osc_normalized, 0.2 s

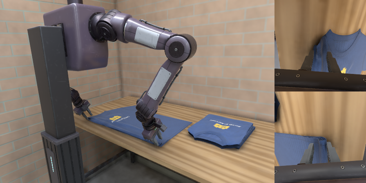R 256 -304 36, 50 1 -87, -87 -1 -50, 32. L 251 315 36, 50 1 -87, 87 1 50, 32. Base. Camera -470 -833 522, 72 65 -24, 66 -75 -5

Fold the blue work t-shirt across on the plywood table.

[-0.058, 0.003, 0.035, 0.000, 0.000, 0.000, 0.42, -0.054, 0.002, 0.035, 0.002, 0.018, 0.012, 0.42, 0.000, 0.000, 0.000]
